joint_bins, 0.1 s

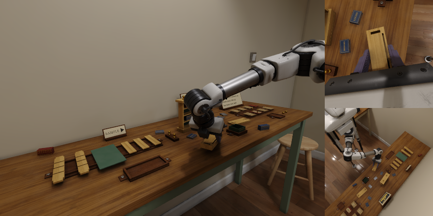R joints 45 110 -102 118 -103 101 140, 711 -46 864, 22 -60 -77, -93 -35 0, 45. Torso joints 552. Base. Camera 324 429 1142, 82 -52 -25, -55 -84 -4

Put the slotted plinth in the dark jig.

130 130 130 132 123 122 117 80 128 128 128 128
